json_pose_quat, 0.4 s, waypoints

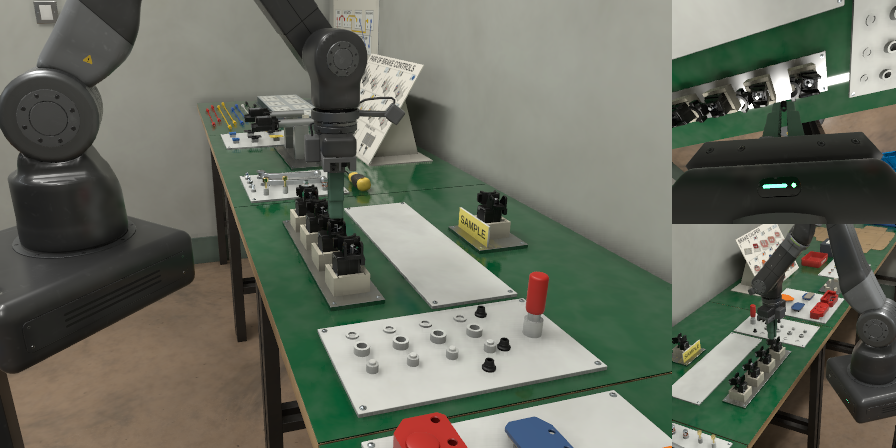R 309 -290 116, 0 0 -100, -78 -63 0, 8. Base. Camera -393 -738 406, 79 50 -35, 54 -84 0
{"arm": {"position": [0.309, -0.290, 0.116], "rotation": [0.001, 0.903, -0.429, -0.001], "gripper": 0.008}, "base": [0.000, 0.000, 0.000]}

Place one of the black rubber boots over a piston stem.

{"arm": {"position": [0.425, -0.174, 0.116], "rotation": [-0.001, 0.903, -0.429, 0.001], "gripper": 0.006}}
